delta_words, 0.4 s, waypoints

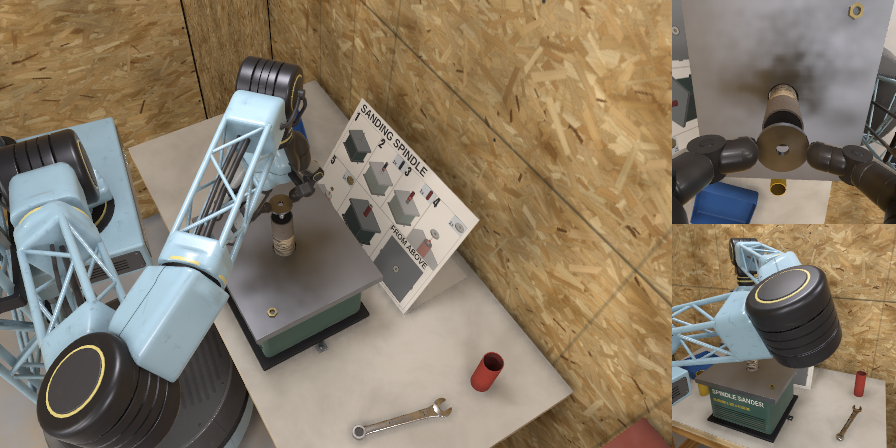R -85 838 644, 0 100 0, -87 0 -50, 36, tips 0 -32 158, 30 112 168, 0 28 160, -30 114 166. Camera 1183, 2 81 58, 100 -2 0

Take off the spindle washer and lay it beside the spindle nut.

R left 12 up 27 near 24 tipaway 0 close 15t500505498i500497502m500494498r500490506
